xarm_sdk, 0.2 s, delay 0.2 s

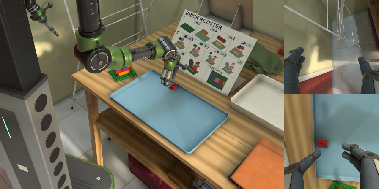R 430 -417 74, 3 -1 -100, -97 23 -4, 49, tips 0 -34 145, 12 33 147, -12 32 147. L 488 281 193, 66 10 -74, -42 -78 -47, 126, tips 0 75 145, 12 -74 147, -12 -74 147. Base. Camera -657 -661 951, 71 25 -66, 36 -93 4
right.set_servo_cartesian([430.3, -416.8, 74.1, -178.0, -0.4, -103.5])
right.set_gripper_position(332)
right.move_thumb(0.0, -33.8, 145.3)
right.move_index(11.5, 32.7, 146.8)
right.move_middle(-11.5, 32.3, 146.5)
left.set_servo_cartesian([488.0, 280.6, 193.3, -147.7, -28.2, -45.0])
left.set_gripper_position(850)
left.move_thumb(0.0, 75.2, 145.4)
left.move_index(11.5, -74.1, 146.5)
left.move_middle(-11.5, -74.1, 146.5)
base.move(0.0, 0.0, 0.0)

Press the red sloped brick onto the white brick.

right.set_servo_cartesian([427.2, -426.3, 64.0, -180.0, -0.3, -105.1])
right.set_gripper_position(336)
right.move_thumb(0.0, -34.1, 145.3)
right.move_index(11.5, 32.9, 146.8)
right.move_middle(-11.5, 31.9, 145.8)
left.set_servo_cartesian([487.4, 280.8, 193.5, -147.6, -28.2, -45.0])
base.move(-0.2, -0.1, 0.0)
